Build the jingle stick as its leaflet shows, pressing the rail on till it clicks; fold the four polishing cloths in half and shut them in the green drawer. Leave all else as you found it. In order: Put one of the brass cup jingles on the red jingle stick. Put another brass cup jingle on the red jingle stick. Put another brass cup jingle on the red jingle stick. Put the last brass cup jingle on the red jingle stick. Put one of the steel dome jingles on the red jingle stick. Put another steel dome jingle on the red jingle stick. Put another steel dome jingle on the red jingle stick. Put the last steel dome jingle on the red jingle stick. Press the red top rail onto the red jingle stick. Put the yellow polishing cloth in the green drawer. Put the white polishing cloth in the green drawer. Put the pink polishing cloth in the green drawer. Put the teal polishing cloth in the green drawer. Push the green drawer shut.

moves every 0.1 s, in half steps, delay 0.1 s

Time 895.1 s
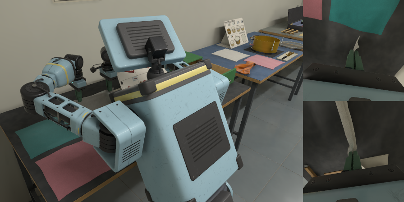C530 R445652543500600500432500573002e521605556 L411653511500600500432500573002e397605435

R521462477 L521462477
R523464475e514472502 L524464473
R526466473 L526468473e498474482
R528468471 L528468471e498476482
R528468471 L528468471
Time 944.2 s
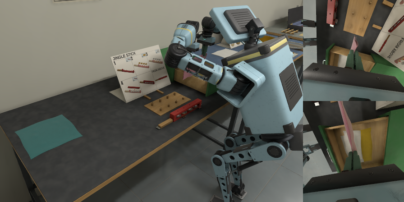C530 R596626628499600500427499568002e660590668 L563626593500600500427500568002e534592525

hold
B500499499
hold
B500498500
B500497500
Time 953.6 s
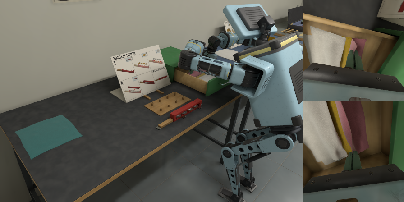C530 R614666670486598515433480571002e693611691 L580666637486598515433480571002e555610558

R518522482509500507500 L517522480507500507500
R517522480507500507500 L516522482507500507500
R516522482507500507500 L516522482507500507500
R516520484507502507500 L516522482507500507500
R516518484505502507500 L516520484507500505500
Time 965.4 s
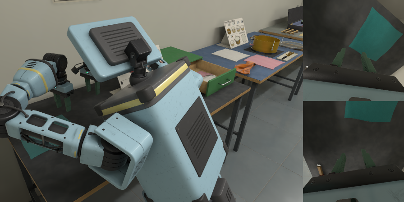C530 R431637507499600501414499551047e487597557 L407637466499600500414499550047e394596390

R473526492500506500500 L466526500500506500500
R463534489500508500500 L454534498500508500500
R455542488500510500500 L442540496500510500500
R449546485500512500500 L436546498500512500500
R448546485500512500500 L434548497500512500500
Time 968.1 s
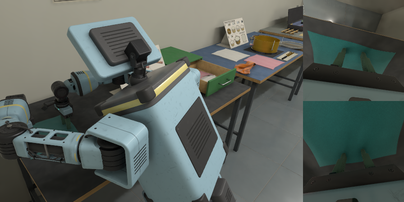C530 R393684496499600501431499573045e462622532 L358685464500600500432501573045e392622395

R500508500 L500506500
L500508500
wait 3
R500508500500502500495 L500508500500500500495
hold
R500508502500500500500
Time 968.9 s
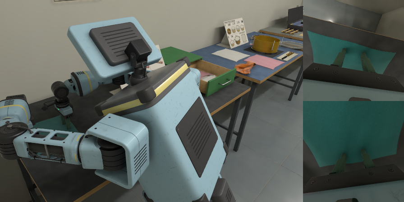C530 R393684496499600501432499573043e462622531 L358685464500600500432500573042e392623395

L500508500500500500497
hold
R500506502
R500508502500500500494 L500508502500500498497
hold
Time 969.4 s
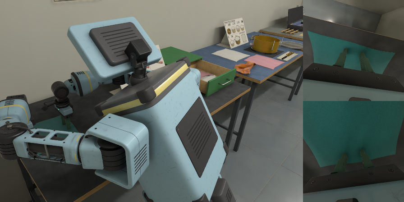C530 R393684496499600501432499573040e462622532 L359685464500600500432500573038e392623395

hold
hold
R498506502500500500495 L500508500500500500495
hold
R500508502 L498508500500500500497
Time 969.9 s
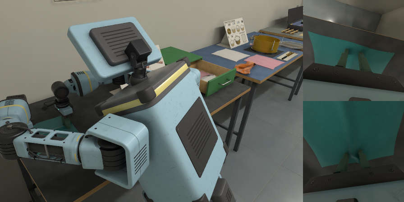C530 R393684496499600501432499573030e462622532 L359685464500600500432500573031e392623395

R500508502500500500497
R500508502500500500493 L498508502500500498495
hold
L500508500
hold
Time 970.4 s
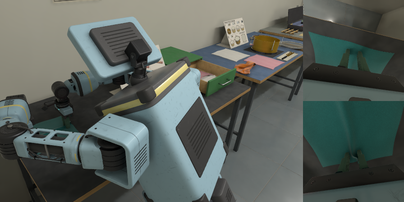C530 R393684496499600501432499573024e462622532 L359685464500600500432500573024e392623395

R498506502500500500494 L500508500500500500494
hold
R500508502
hold
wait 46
R500506502500500500493 L498510500500500500494
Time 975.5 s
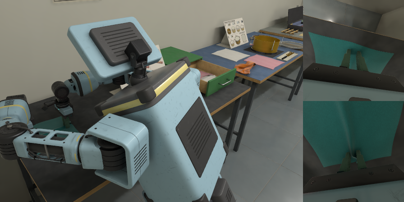C530 R393684496499600501432499573018e462622532 L359685464500600500432500573018e392623395

hold
R500508502 L500508500
hold
R500508500500500498496 L500508500500500500495
hold
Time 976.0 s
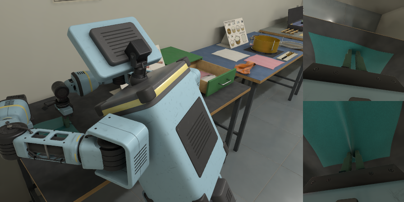C530 R393684496499600501432499573007e462622532 L359685464500600500432500573006e392623395

hold
R500508500500500500500
R500508500500500500495 L498508502500500498495
hold
hold
hold
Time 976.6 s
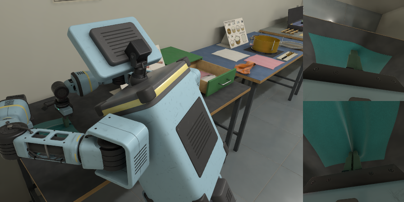C530 R393684496499600501431498573002e462622532 L359685464500600500432500573000e392623395

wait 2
L498500500
L498494500
L498490500
L500488502500500500540
L502494502500500500540
L503498504500500500540
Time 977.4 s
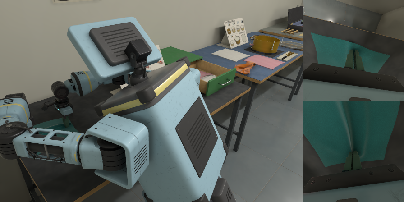C530 R393684496499600501431499573002e462622532 L359683464500600500432500573019e392622395

L503502504500500500537
L503502504
hold
L500504500
hold
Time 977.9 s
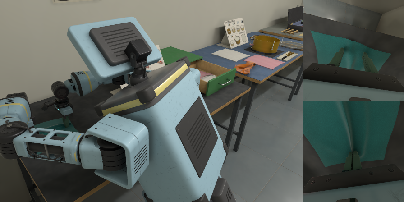C530 R393684496499600501431499573002e462622532 L360683465500600500432500573056e392622395

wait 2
L500502502
L500506502
L500508500
L498508500
L498508500
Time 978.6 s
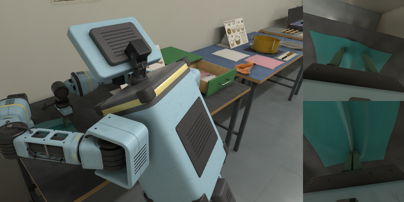C530 R393684496499600501431499573002e462622532 L360684465500600500432500573056e392623395

L500508500
L500506500
L500508500
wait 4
L500508500498500500493
hold
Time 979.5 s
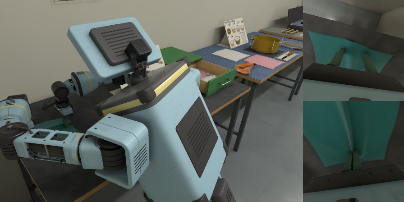C530 R393684496499600501431498573002e462622532 L359685465500600500431500573056e392623395

hold
hold
L500508500500500498492
hold
hold
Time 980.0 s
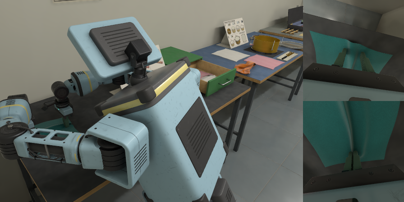C530 R393684496499600501431498573002e462622532 L359685465500600500431500573042e393623396

hold
L500508500500500500494
hold
hold
hold
L500506500500500498493
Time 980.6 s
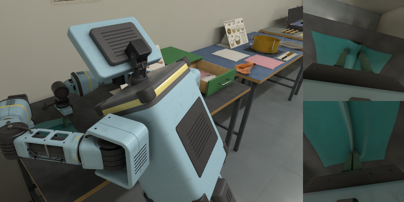C530 R393684496499600501431498573002e462622532 L359685465500600500431500573036e392623395

hold
L500508500
hold
L500508498498500500494
hold
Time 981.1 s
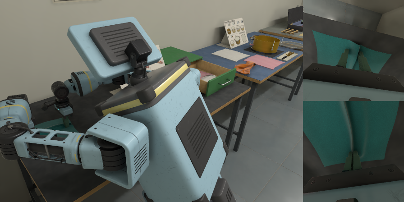C530 R393684496499600501431498573002e462622532 L359685465500600500431500573024e393623396

hold
hold
L500508500500500498493
hold
hold
hold
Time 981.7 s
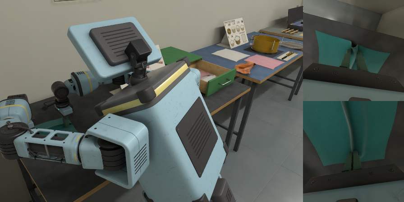C530 R393684496499600501431498573002e462622532 L359685465500600500431500573018e393623396

L500508498500500500494
hold
hold
hold
L500508500498500498495
hold
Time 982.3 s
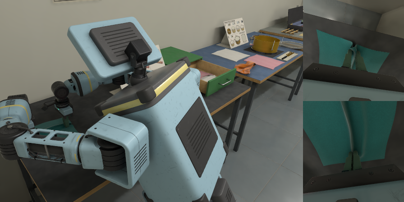C530 R393683496499600501431498573002e462622532 L359685465500600500431500573009e393623396

hold
hold
hold
hold
L500508500
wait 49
R500506502 L500506500
R500504502 L500504500
R500502502 L500502498
L500502498
R500500500 L500502498
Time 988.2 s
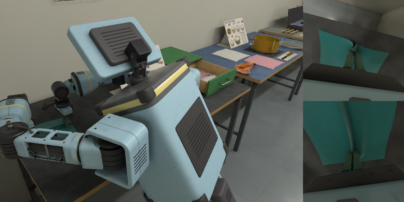C530 R393683497499600501431499573002e462622532 L359685465500600499432501573007e392623396

R500498500 L500500500
R500494500 L500494500
R500488500 L500488500500500500495
R500482500 L500482500
R500480500 L500480500
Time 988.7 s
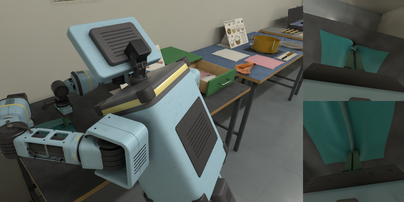C530 R393681497499600501432499573002e462621532 L359683465501600499431501573002e392622395

R500480500 L500480500
R502480500 L500480500
R502486500 L500486500
hold
hold
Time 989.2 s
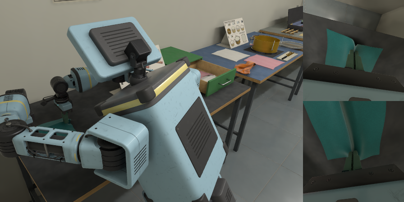C530 R393677497499600501432499573002e462619532 L360678465501600499431501573002e392620395

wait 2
L500498500
R500494500 L500492500
R500484500 L500484500
R500472500 L500474498
R500464500 L500464498
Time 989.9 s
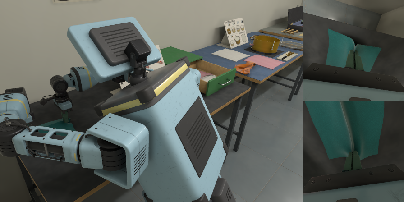C530 R393674496499600501432499573002e462617532 L359676465501600499431501573002e392619395

R500456500e500472498 L500454500
R500450500e499468496 L500450500
R500446500e501468496 L500448500
R502448500 L502448500
R506448503 L506448501
